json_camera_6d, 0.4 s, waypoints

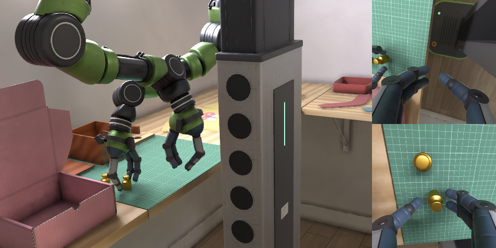R -166 156 1335, 10 93 36, 47 -37 80, 39, tips 0 -29 146, 12 28 147, -12 28 147. L -9 100 1243, -9 93 37, 86 26 -43, 16, tips 0 17 146, 12 -16 147, -12 -16 147. Base. Camera 551, -6 -96 -29
{"right": {"position": [-0.166, 0.156, 1.335], "rotation": [-0.878, -0.086, 0.470, 0.467, -0.368, 0.804], "gripper": 0.039, "thumb": [0.000, -0.029, 0.146], "index": [0.012, 0.028, 0.147], "middle": [-0.012, 0.028, 0.147]}, "left": {"position": [-0.009, 0.100, 1.243], "rotation": [0.494, -0.279, 0.823, 0.865, 0.257, -0.431], "gripper": 0.016, "thumb": [0.000, 0.017, 0.146], "index": [0.012, -0.016, 0.147], "middle": [-0.012, -0.016, 0.147]}, "base": [0.000, 0.000, 0.000]}

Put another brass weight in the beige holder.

{"right": {"position": [-0.166, 0.157, 1.336], "rotation": [-0.878, -0.087, 0.470, 0.467, -0.366, 0.805], "gripper": 0.030, "thumb": [0.000, -0.023, 0.146], "index": [0.012, 0.022, 0.147], "middle": [-0.012, 0.022, 0.147]}, "left": {"position": [-0.009, 0.100, 1.243], "rotation": [0.494, -0.279, 0.824, 0.865, 0.257, -0.432], "gripper": 0.016, "thumb": [0.000, 0.017, 0.146], "index": [0.012, -0.016, 0.147], "middle": [-0.012, -0.016, 0.147]}, "base": [0.000, 0.000, 0.000]}
